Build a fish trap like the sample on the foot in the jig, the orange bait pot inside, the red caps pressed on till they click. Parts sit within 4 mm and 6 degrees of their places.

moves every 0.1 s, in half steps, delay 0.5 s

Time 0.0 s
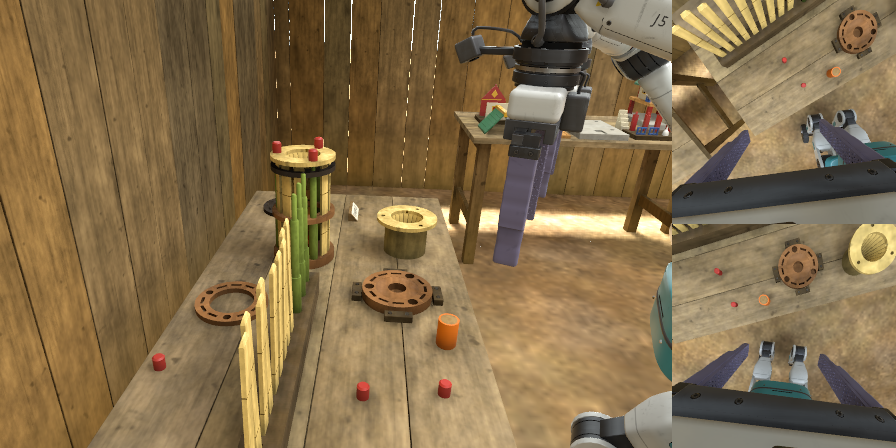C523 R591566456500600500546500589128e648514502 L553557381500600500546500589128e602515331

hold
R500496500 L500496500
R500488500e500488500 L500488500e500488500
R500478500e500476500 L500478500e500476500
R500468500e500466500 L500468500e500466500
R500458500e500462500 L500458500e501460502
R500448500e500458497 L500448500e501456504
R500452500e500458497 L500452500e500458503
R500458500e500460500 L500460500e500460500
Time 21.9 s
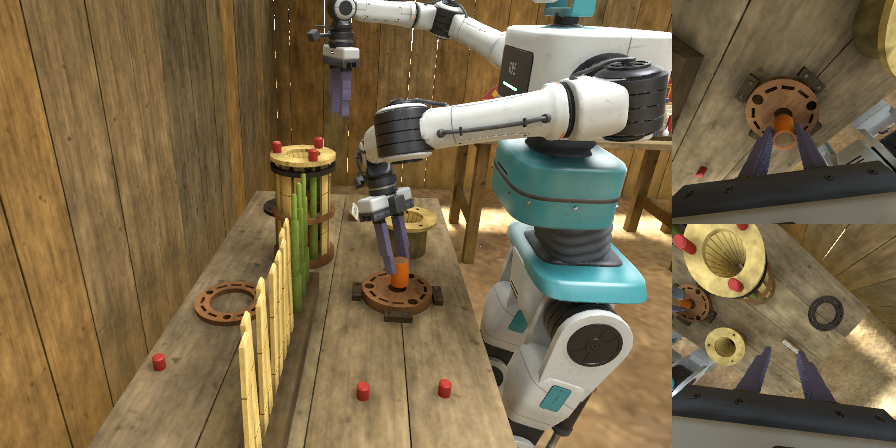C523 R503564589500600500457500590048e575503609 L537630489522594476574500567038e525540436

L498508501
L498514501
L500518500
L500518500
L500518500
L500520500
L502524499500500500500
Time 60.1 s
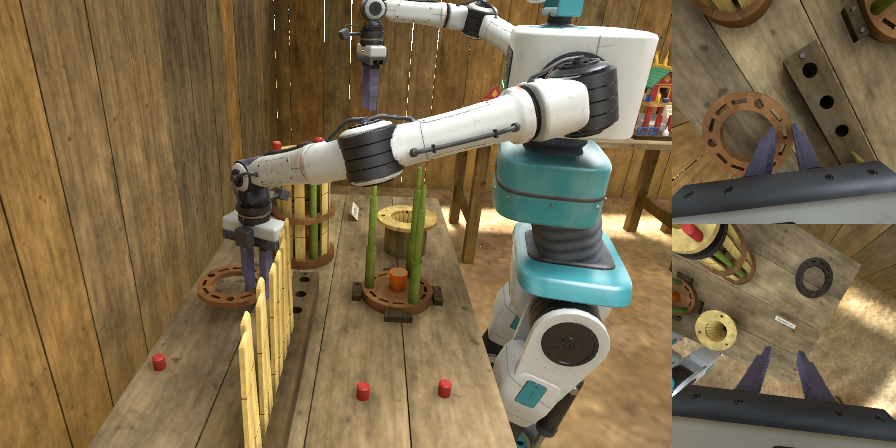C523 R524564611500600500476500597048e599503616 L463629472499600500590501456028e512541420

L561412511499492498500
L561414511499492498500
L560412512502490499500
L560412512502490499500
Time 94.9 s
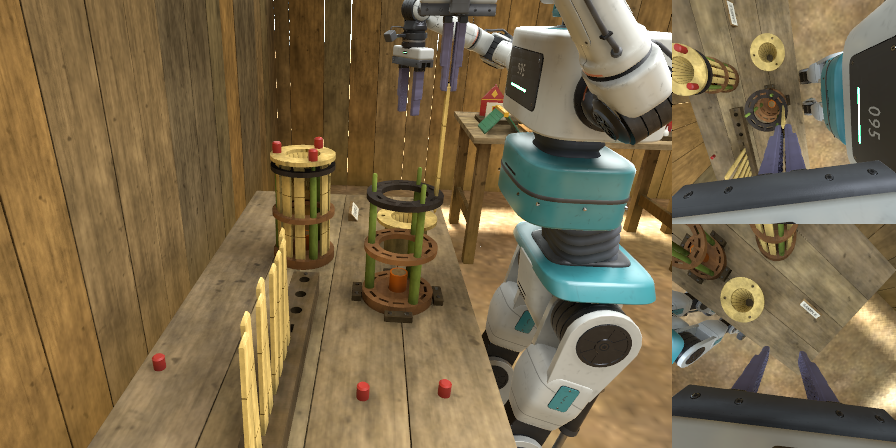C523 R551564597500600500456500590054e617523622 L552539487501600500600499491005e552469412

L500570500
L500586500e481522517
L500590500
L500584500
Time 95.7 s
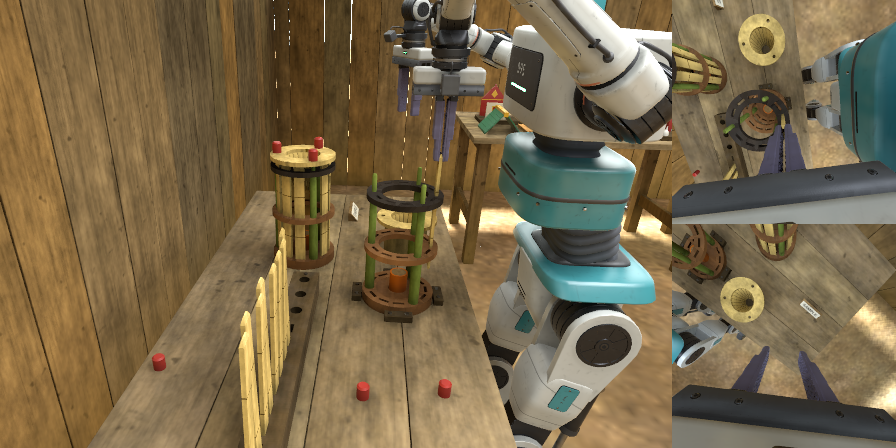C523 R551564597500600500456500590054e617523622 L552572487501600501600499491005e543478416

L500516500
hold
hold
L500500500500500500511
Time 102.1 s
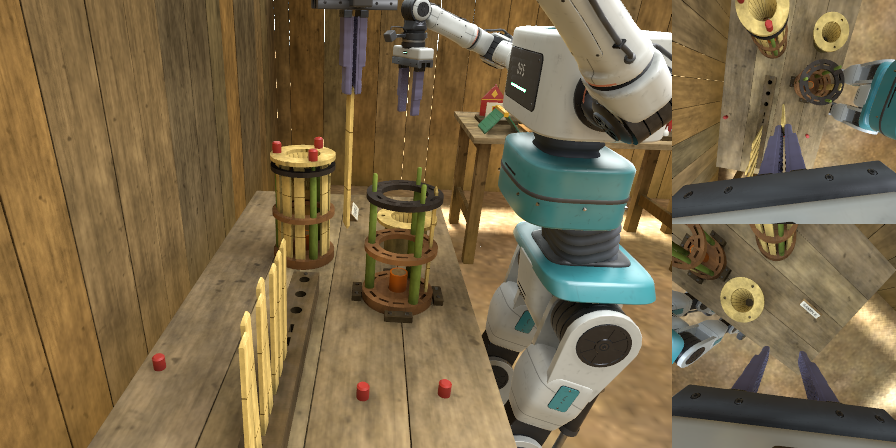C523 R551564597500600500456500590054e617523622 L511525468499600500595501531005e551473404

L513510517
L504510505502500499500
L500504500
hold
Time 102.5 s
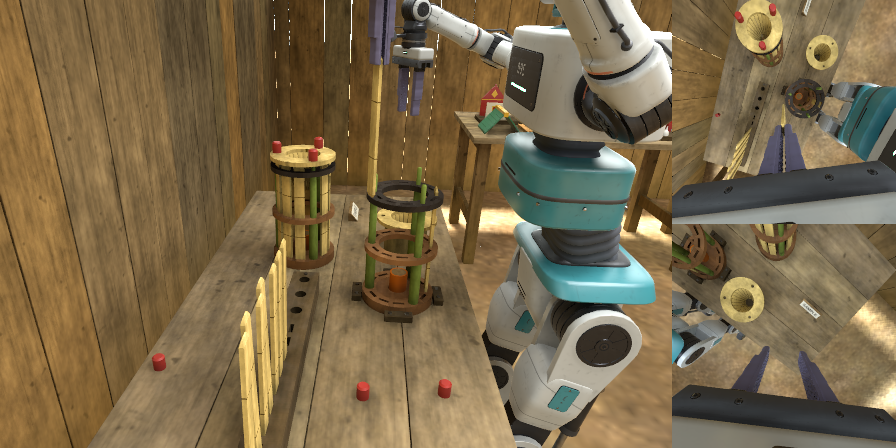C523 R551564597500600500456500590054e617523622 L521517479499600500591501541005e555466414

L500500500
hold
hold
hold
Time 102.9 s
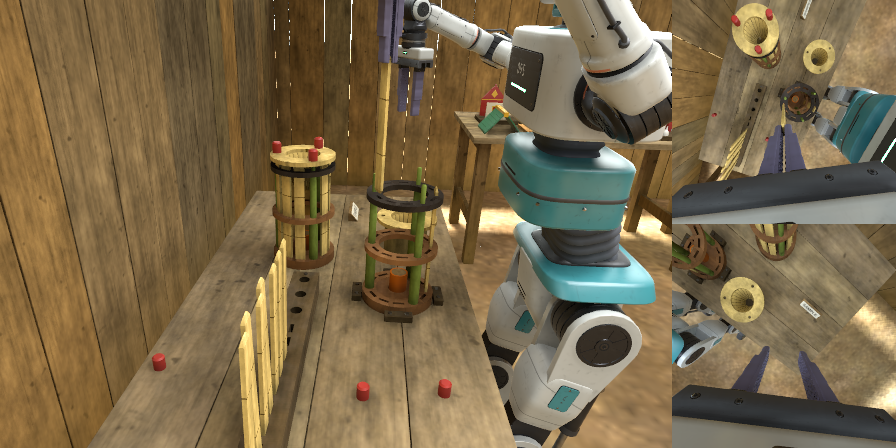C523 R551564597500600500456500590054e617523622 L523518481500600501591500542005e555466415

L500510500
L500520497
L500526497
L499530498e498504494
L500548500e494506492
L500566500e489512489
L500584500e481520489
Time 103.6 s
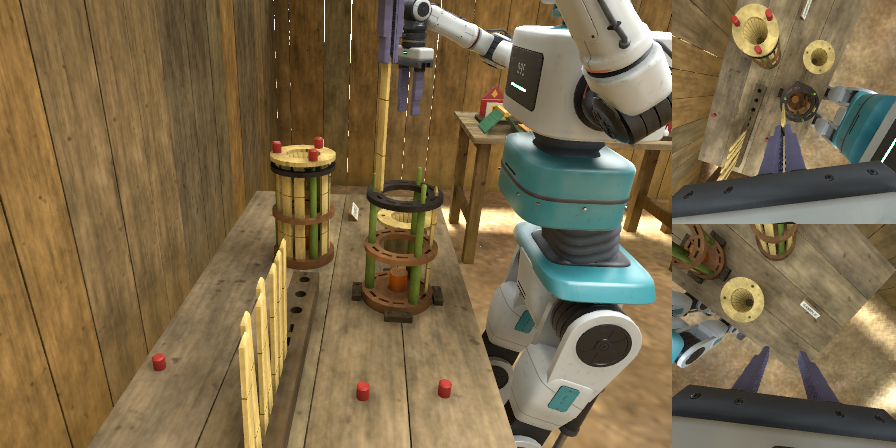C523 R551564597500600500456500590054e617523622 L523520481500600500591500542005e554467414

L500594500e479524489
L500586500e479522493
L500574500e482520496
L500562500e484518499
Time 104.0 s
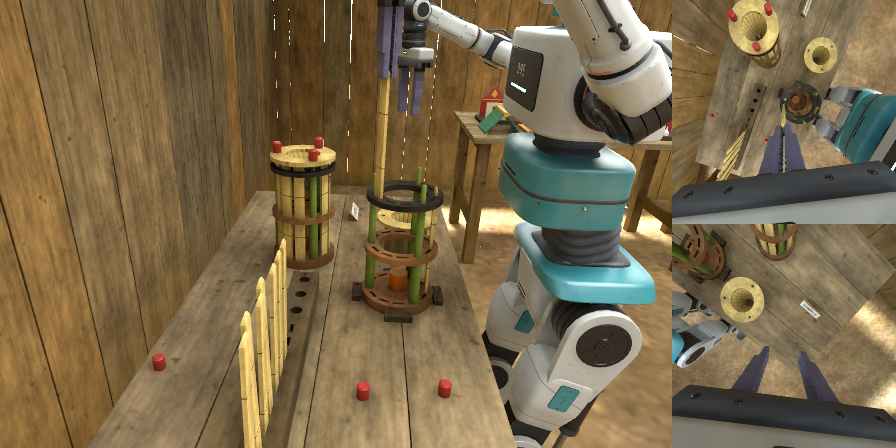C523 R551564597500600500456500590054e617523622 L523529481499600500591500542005e553469412

L500558500e486516501
L500570500e482520503
L500586500e478526507
L500592500e476530508
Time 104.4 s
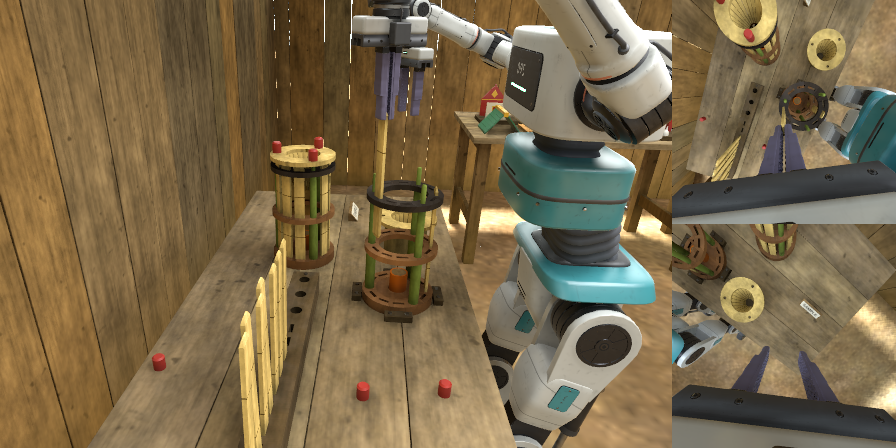C523 R551564597500600500456500590054e617523622 L522548481500600500591500542005e548473411

L500586500e476530511
L500566500e482524509
L500546500e488516507
L502534499e492512506
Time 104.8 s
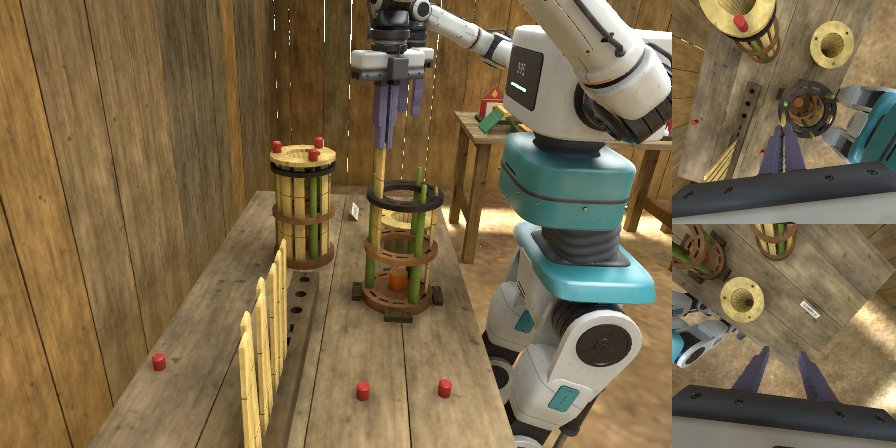C523 R551564597500600500456500590054e617523622 L522563481500600500591500542005e544478411

L500526500e494510505
L500516500e495506504
hold
hold
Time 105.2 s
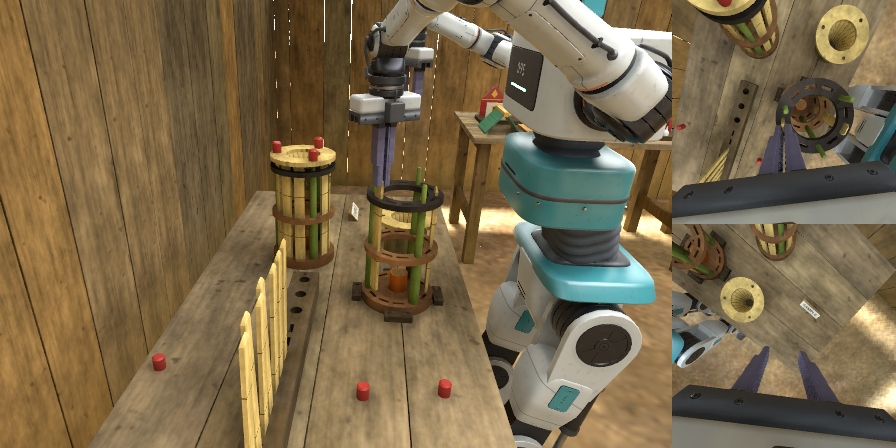C523 R551564597500600500456500590054e617523622 L522579481500600500591500542005e540483414

hold
L500502500500500500511
hold
hold
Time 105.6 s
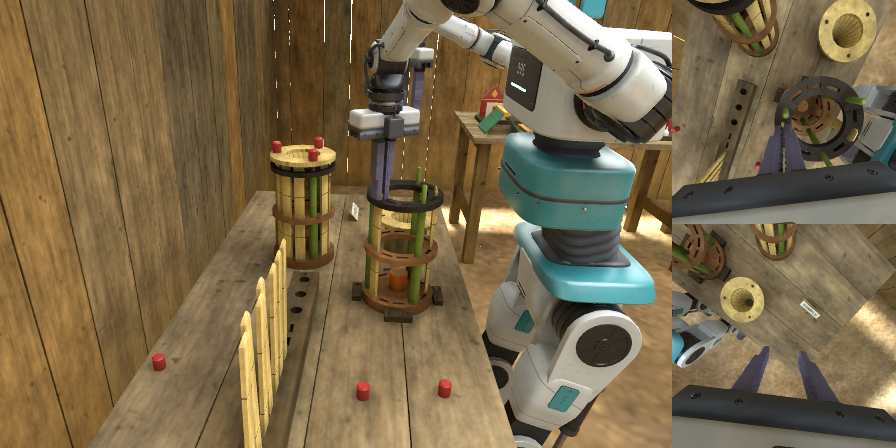C523 R551564597500600500456500590054e617523622 L522584481500600501591500542005e539485414

hold
hold
hold
L500496500
L500484500
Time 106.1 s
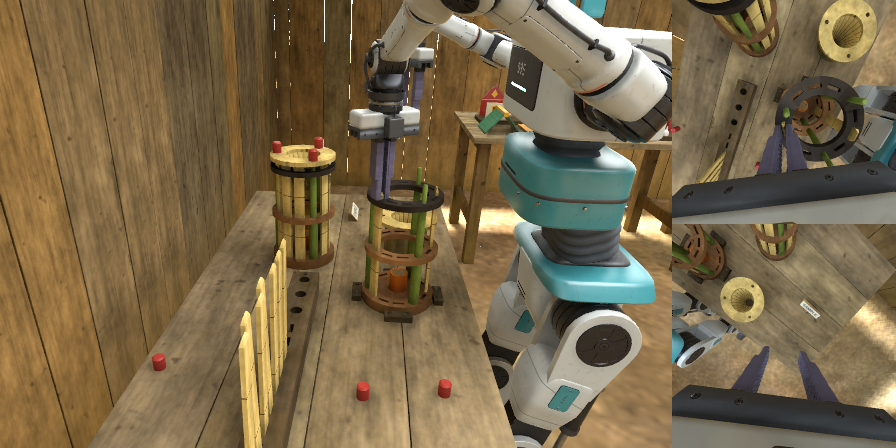C523 R551564597500600500456500590054e617523622 L522584481500600501591500542016e539485414

L498466497500502500500
L494452492500504500500
L482454476500508500512
L464468450500512500500e511498456
L449482431500516500500e510508444
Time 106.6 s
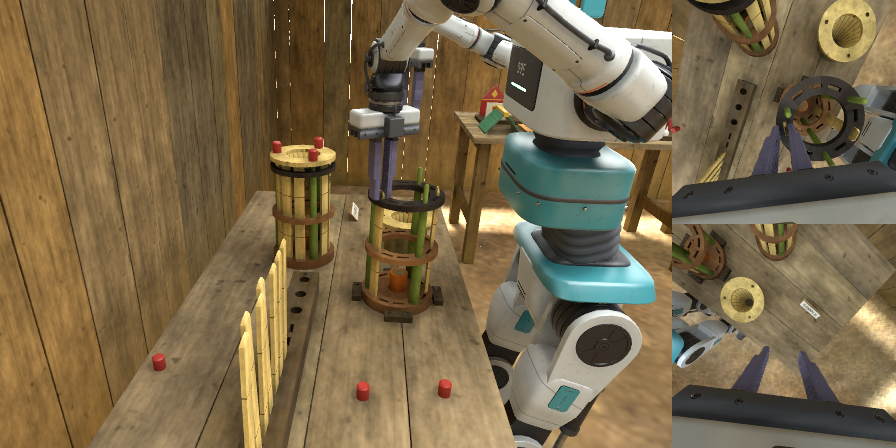C523 R551564597500600500456500590054e617523622 L522581481500600501591500542016e539484414

L440492420500520500500e508520441
L439500418499520498500e507524444
L439500418500520500500e506524450
L439500418498520501500e507524454
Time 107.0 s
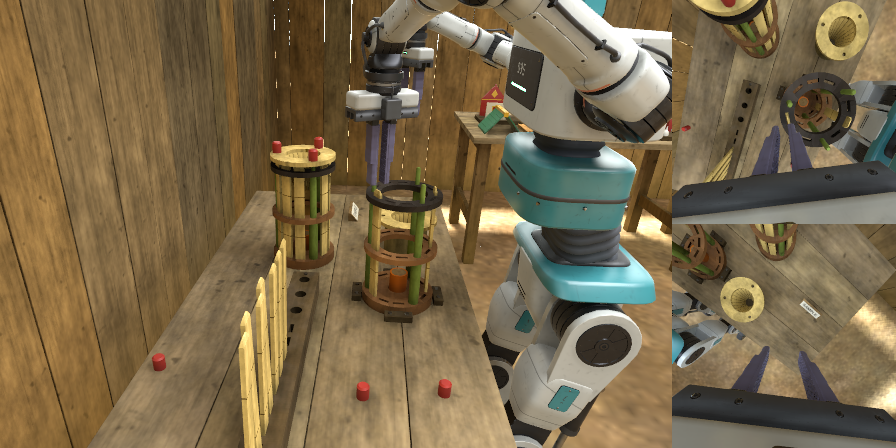C523 R551564597500600500456500590054e617523622 L517573473499600501594500535016e542483407

L438500416498520501500e506524462
L438500416498520501500e506522468
L439500418498522501500e504522472
L439500418498522501500e501522479
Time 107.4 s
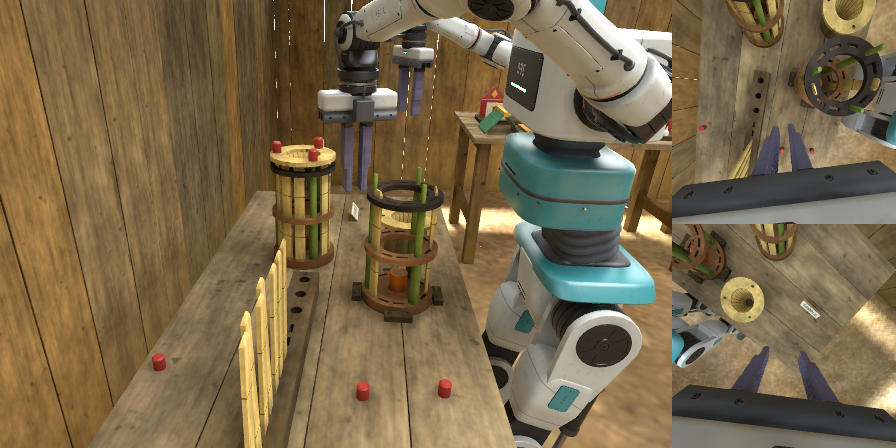C523 R551564597500600500456500590054e617523622 L505572458500600501598499522027e543487395

L439500418498520501500e499522486
L444506424500518500500e495522491
L454512437500516500500
L470524458498510501500
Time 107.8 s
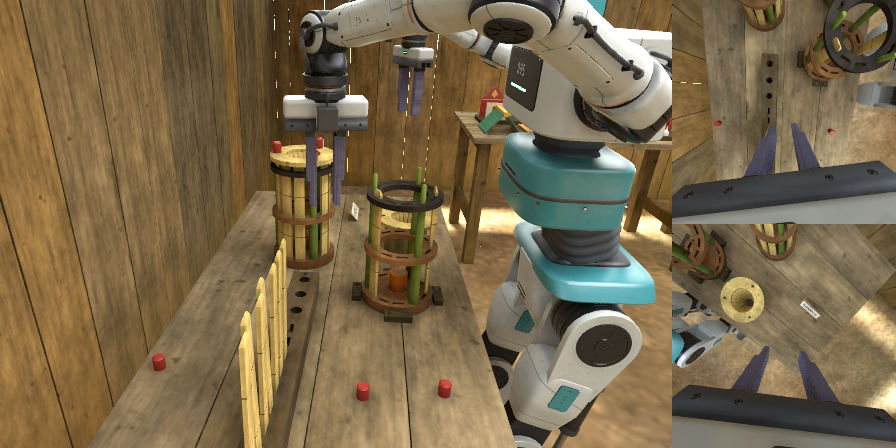C523 R551564597500600500456500590054e617523622 L492572440500600501600500507028e545493387

L485536481
L495540496
L500536500
L501524502
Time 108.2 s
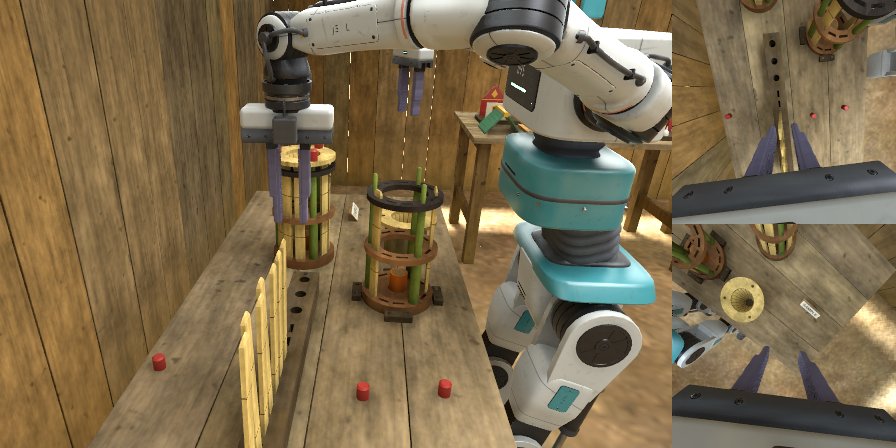C523 R551564597500600500456500590054e617523622 L479574422501600501600499492028e544498385

hold
hold
hold
L500500500500500500472
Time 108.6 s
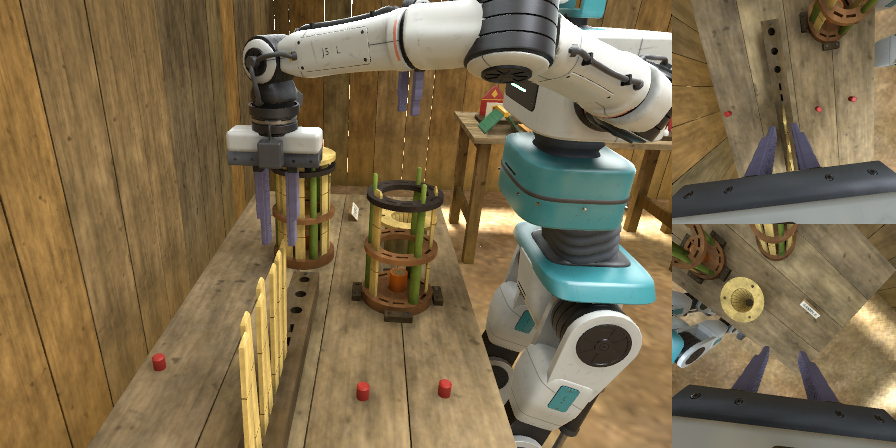C523 R551564597500600500456500590054e617523622 L478581421500600500600500491028e543502384

hold
hold
hold
hold
hold
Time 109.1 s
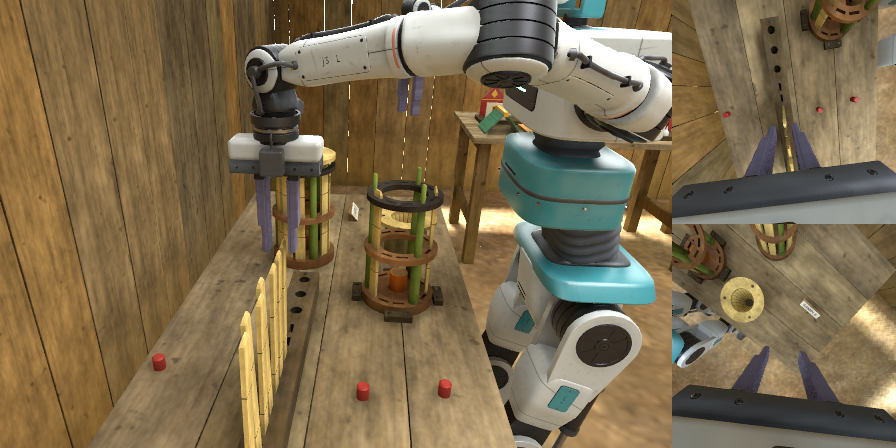C523 R551564597500600500456500590054e617523622 L478583421500600500600500491028e542502384

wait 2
L499486498
L499468498
L500440500e506472505
L504420502500502500500e511462507
L520414513500506500500e517460502
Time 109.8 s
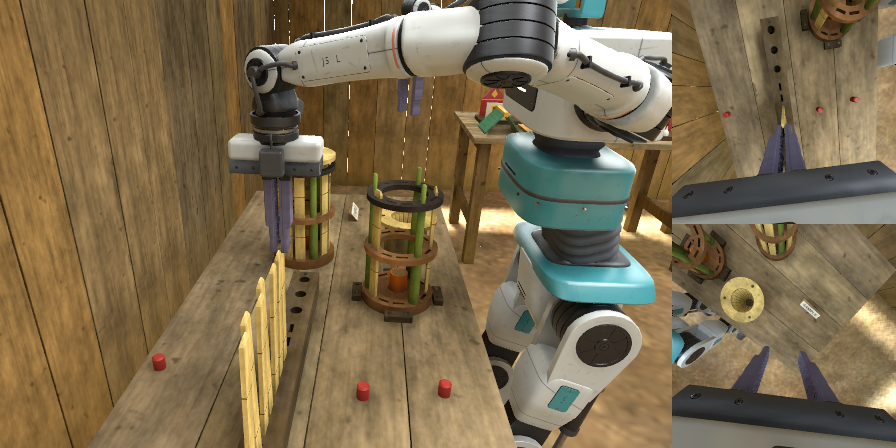C523 R551564597500600500456500590054e617523622 L478583421500600500600500491005e542502384

L538418523500510500500
L557426532500514500500
L572434538499514498500
L579442543499514498500e531466488
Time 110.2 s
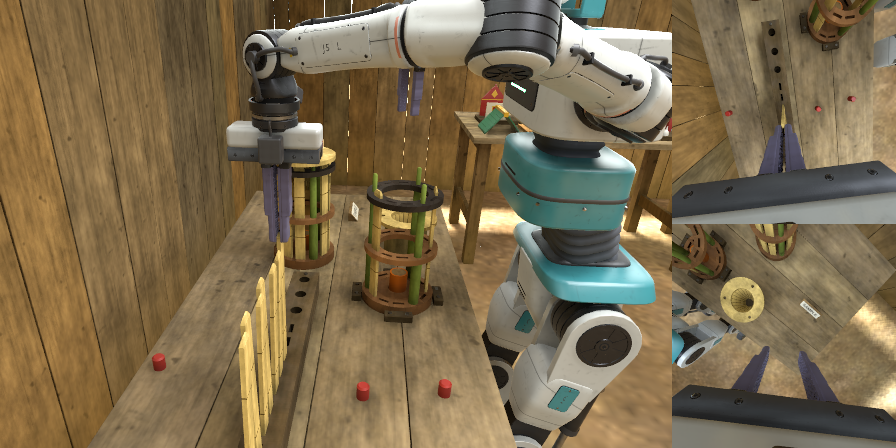C523 R551564597500600500456500590054e617523622 L478571421500600501600500491005e544497385

L580446544500514497500e531468491
L583448545500514497500e528472494
L583448545502514499500e525472496
L583448545502514499500e524470499
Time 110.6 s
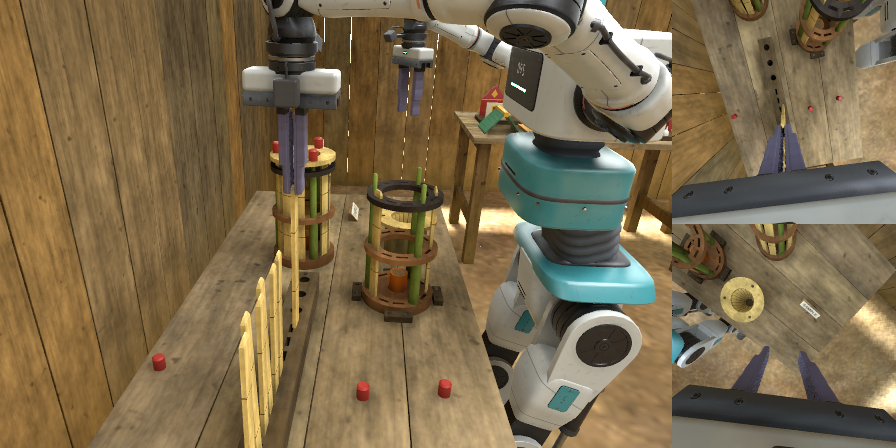C523 R551564597500600500456500590054e617523622 L488556426499600500599501483005e550490382

L584448546500514497500e522470506
L582448548500514497500e519470511
L581448546500514497500e520470513
L581446546502514499500e521468517
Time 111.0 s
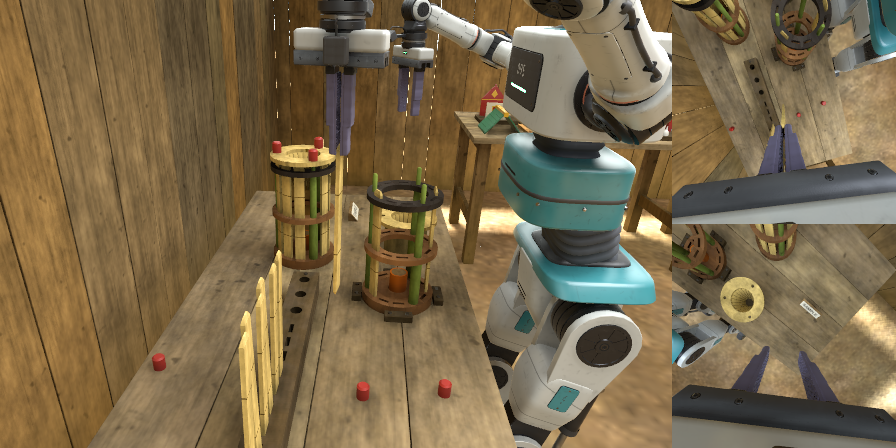C523 R551564597500600500456500590054e617523622 L508543437499600500596500471005e557483380

L581448546502514499500e520468520
L581448549500514497500e520466525
L579450553499516498500e517464535
L567454564500516500500e509462548
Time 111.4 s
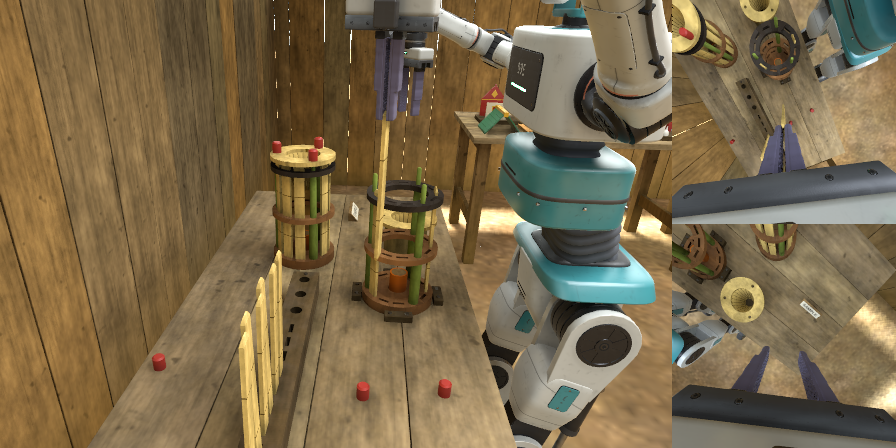C523 R551564597500600500456500590054e617523622 L523533446500600500593500463005e561476382

L553462578502514499500e502464562
L526480589502512499500e491470573
L503498586502512499500e482482575
L495514559
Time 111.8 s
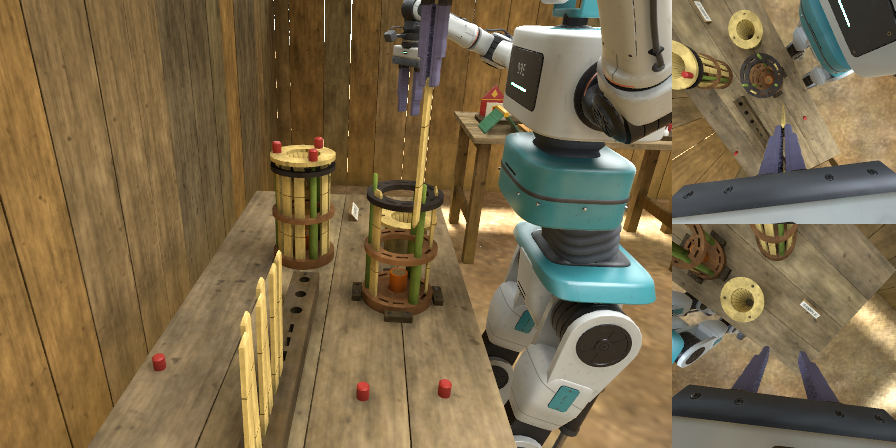C523 R551564597500600500456500590054e617523622 L541521456500600500588500453005e566468388

L496522528
L498516507
hold
hold
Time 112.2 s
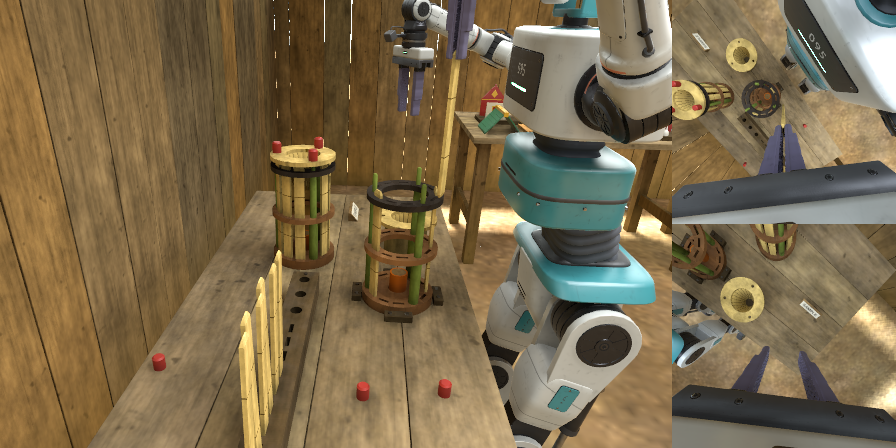C523 R551564597500600500456500590054e617523622 L550515475501600500582499443005e564462403

hold
hold
hold
L500500500500502500500
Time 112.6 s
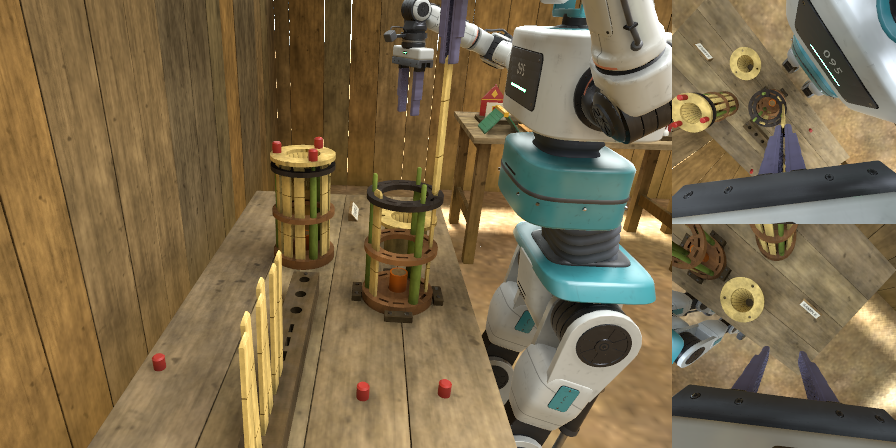C523 R551564597500600500456500590054e617523622 L549518479501600500582500442005e563462406

hold
hold
L500510500
L500520500500498500500
L500526500
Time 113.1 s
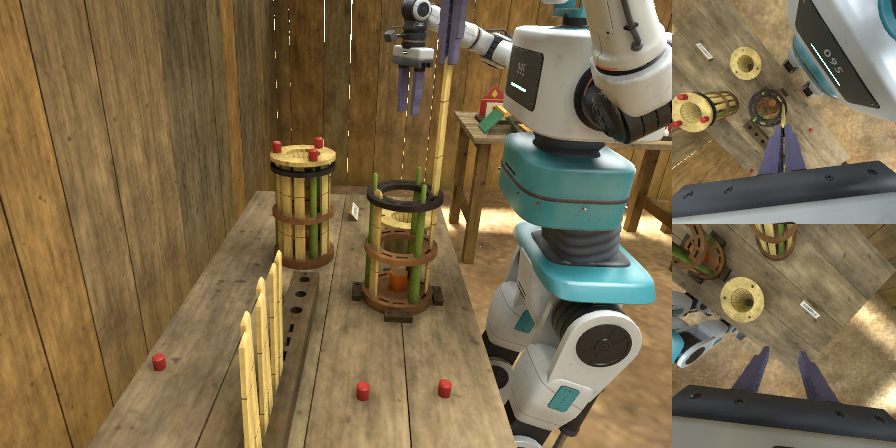C523 R551564597500600500456500590054e617523622 L549518479501600500581500442005e563462406

L500532500e496502498
L500548500e493506498
L500566500e486512495
L500584500e480516497
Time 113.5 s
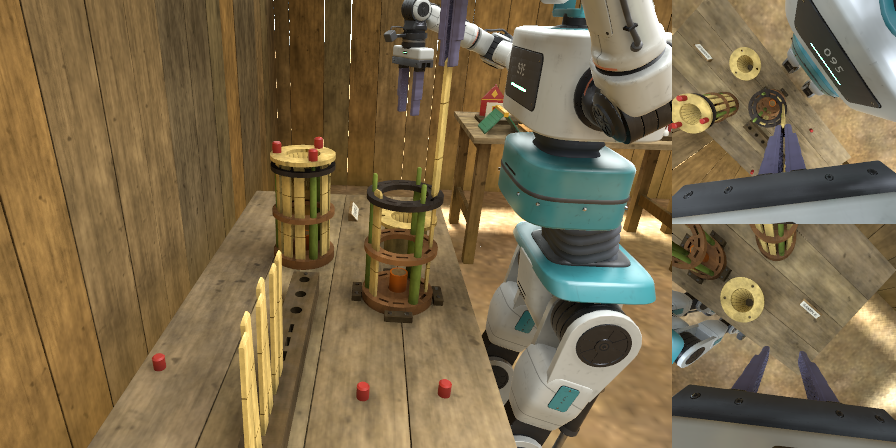C523 R551564597500600500456500590054e617523622 L549521479501600500582500442005e562463405

L500592500e476518501
L500586500e478518504
L500572500e481514507
L500560500e483512508
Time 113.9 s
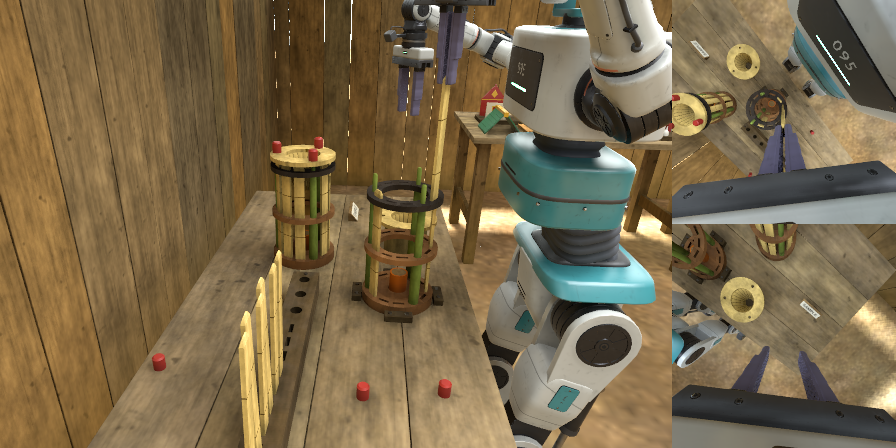C523 R551564597500600500456500590054e617523622 L549531479501600500582500442005e560464405

L500558500e483512508
L500572500e478516514
L500586500e473520521
L500590500e472522526
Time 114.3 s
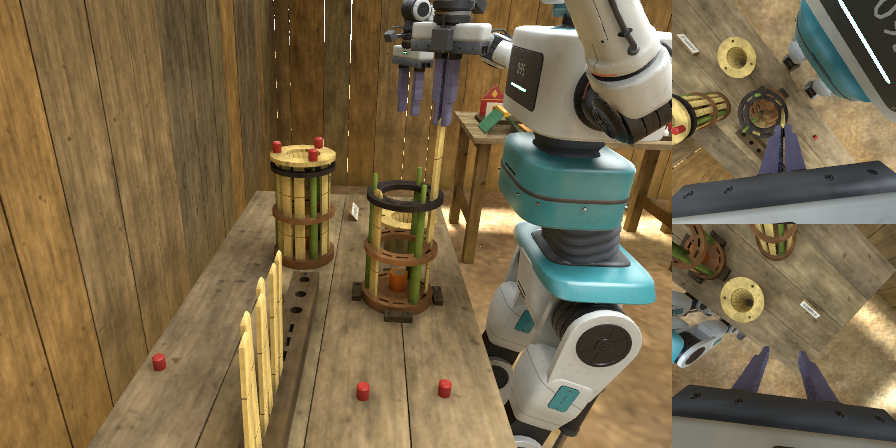C523 R551564597500600500456500590054e617523622 L549549479501600500582500442005e555468405

L500584500e474522528
L502566499e480518523
L502548499e486514518
L500534500e490510513
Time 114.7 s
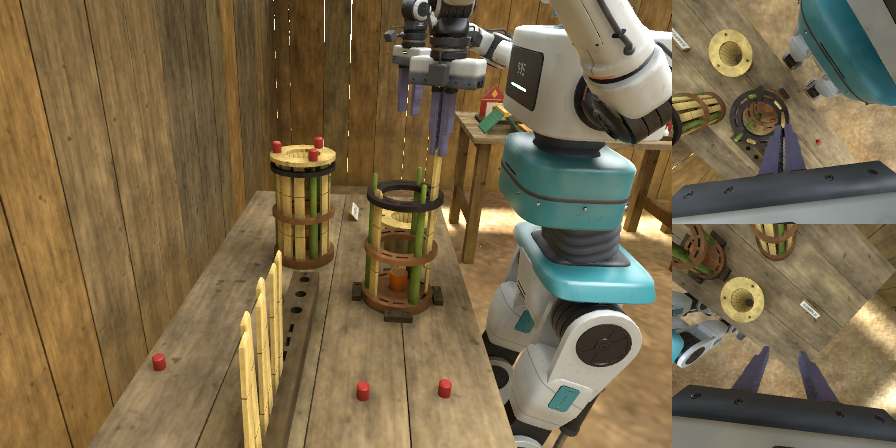C523 R551564597500600500456500590054e617523622 L549565479501600500582500442005e550471409

L500526500e491508512
L500514500
L500504500
hold
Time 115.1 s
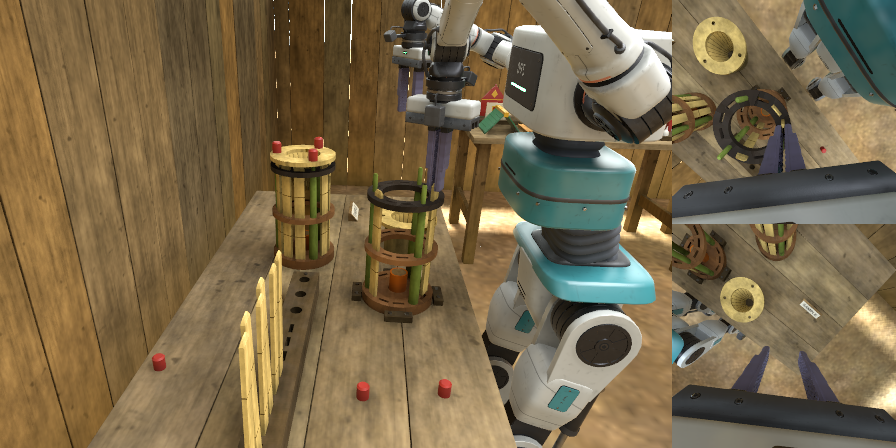C523 R551564597500600500456500590054e617523622 L549580479501600500582500442005e546475414

hold
L500502500499500498511
hold
hold
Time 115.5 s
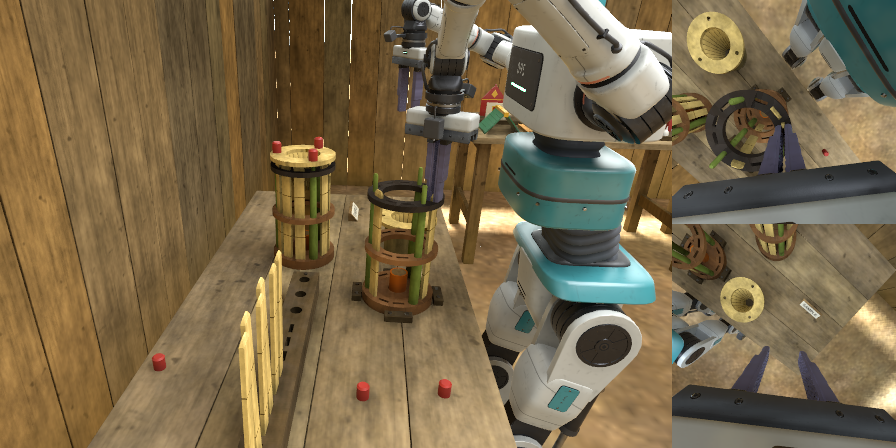C523 R551564597500600500456500590054e617523622 L549584479500600500582500442005e545476415

hold
hold
hold
L499494498
L499482498
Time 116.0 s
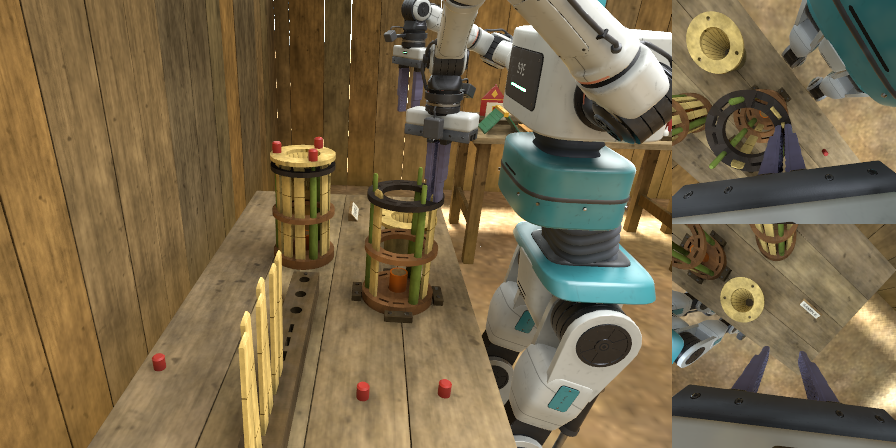C523 R551564597500600500456500590054e617523622 L549584479501600500582499442010e545477416

L495458496500498500500
L491434492500496500500
L474430477500492500512e528482451
L452440454500488500500e527492436
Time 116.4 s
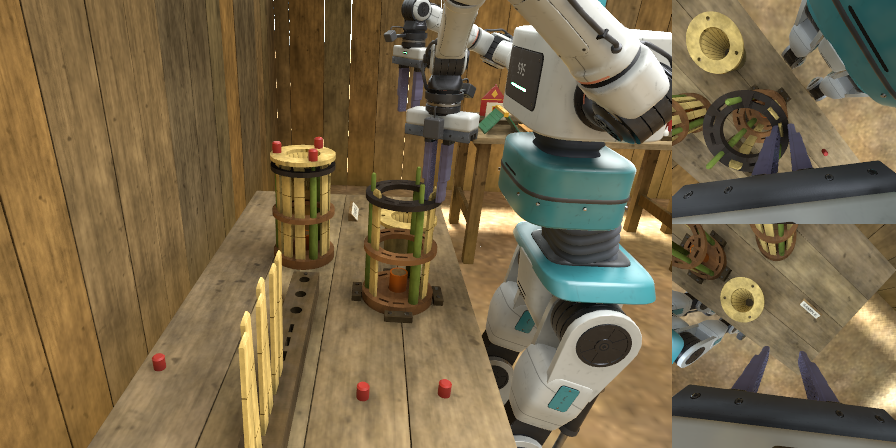C523 R551564597500600500456500590054e617523622 L549583479501600500582499442016e545477415

L435458439500484500500e521508428
L428476429500484500500e516518432
L424488427500486500500e513520442
L422494429498486501500
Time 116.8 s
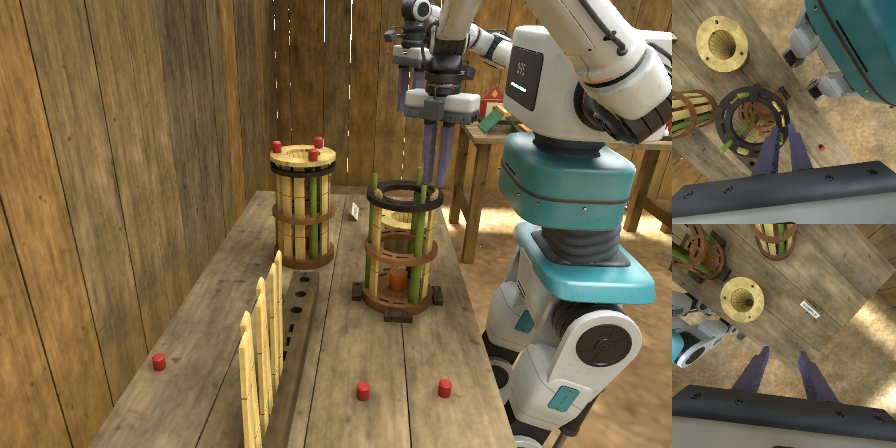C523 R551564597500600500456500590054e617523622 L545570475501600500584500446016e549474408

L424498427498484501500
L424500427498484501500
L422500429498486501500
L422500429498486501500e497534470
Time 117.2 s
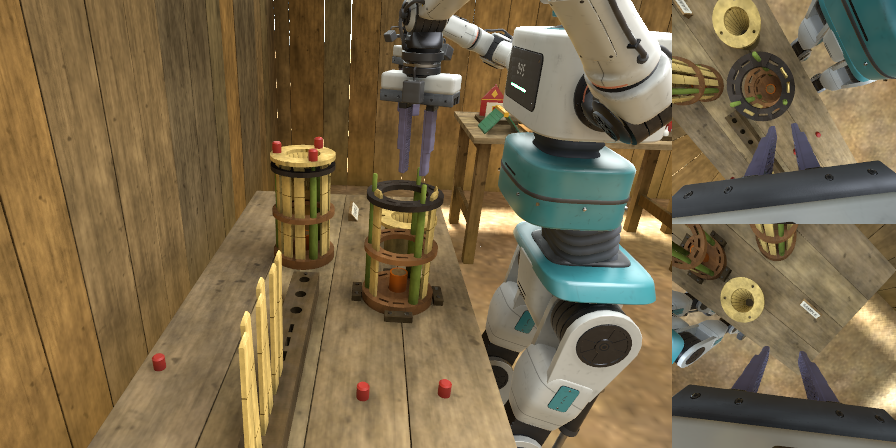C523 R551564597500600500456500590054e617523622 L532565462501600501589500455028e553477392

L424500427498484501500
L424500427498484501500
L424500427498486501500
L422502429498486501500e487532493
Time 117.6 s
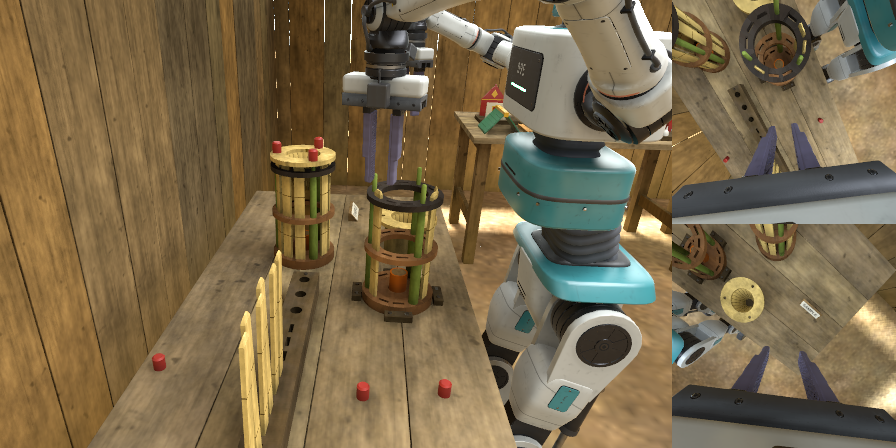C523 R551564597500600500456500590054e617523622 L513564444501600501594499466028e554483383

L422508429498486501500e482536496
L425516429498484501500e481528505
L434530437498486501500e480522510
L445548452500488503500
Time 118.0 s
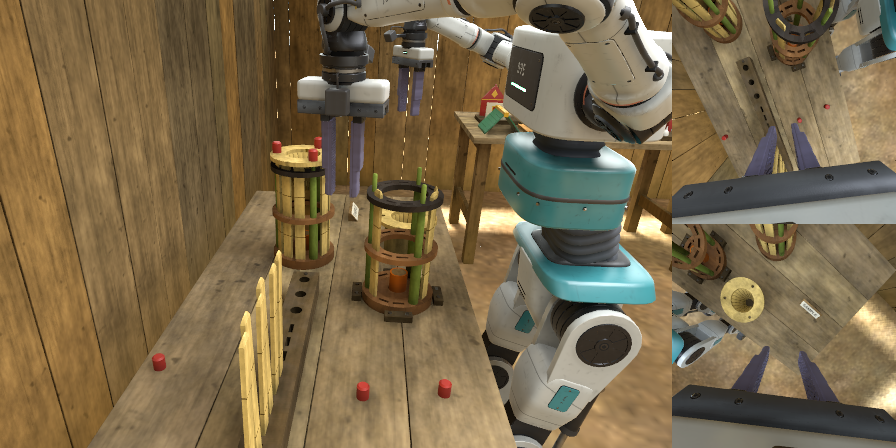C523 R551564597500600500456500590054e617523622 L498564431501600501597499476028e552490379

L463558468500490503500
L482556486
L495546496
L500536500
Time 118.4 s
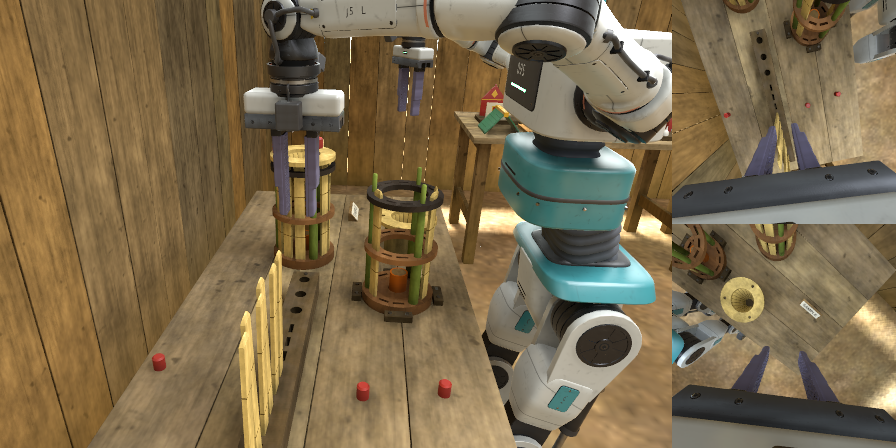C523 R551564597500600500456500590054e617523622 L481569414501600501599499488028e548496380

L500524500
hold
hold
hold
